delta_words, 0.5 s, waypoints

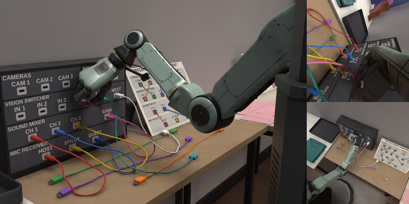R -221 242 1028, -43 81 40, -67 1 -74, 11, tips 22 35 129, 24 76 131, 8 53 87, -14 49 78. Base. Camera 1205, 0 22 98, 100 0 0

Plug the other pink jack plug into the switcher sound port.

R right 20 down 5 near 10 ccw 1 close 4t500504500i500496500m500500503r500500501 B500500500
